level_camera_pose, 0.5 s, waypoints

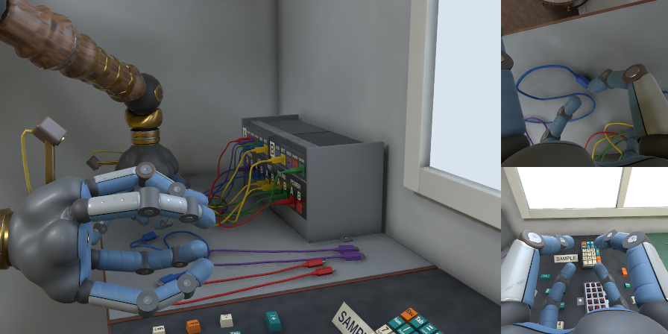R -65 200 531, 97 8 21, 9 70 -71, 55, tips 0 -37 179, 37 0 178, 0 37 179, -37 0 179. L -221 379 1066, 0 100 -1, -78 0 62, 24, tips 0 22 163, 145 0 159, 0 -22 163, -146 0 158. Base. Camera 1209, -1 23 97, 100 3 0
R484550383597508521509570429055t500500500i500500500m500500500r500500500 L445595517500600499422500562024t500500500i500500500m500500500r500500500 B500500500

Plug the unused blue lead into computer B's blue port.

Rm499501500 L444602517500600500421500562024t500501500i501500499
